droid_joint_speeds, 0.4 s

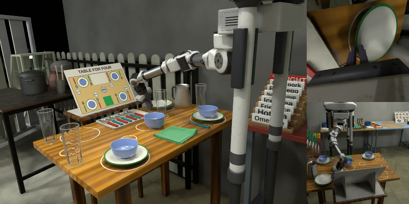R joints 28 87 -115 50 -104 81 26, 907 -167 773, 1 -50 -87, 2 -87 50, 11. Torso joints 634. Base. Camera -231 838 1216, 71 -65 -27, -68 -73 -5

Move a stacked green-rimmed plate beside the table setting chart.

[0.00, 0.00, 0.00, 0.00, 0.00, 0.00, 0.00, 1.00, 0.000, 0.000, 0.000, 0.000]
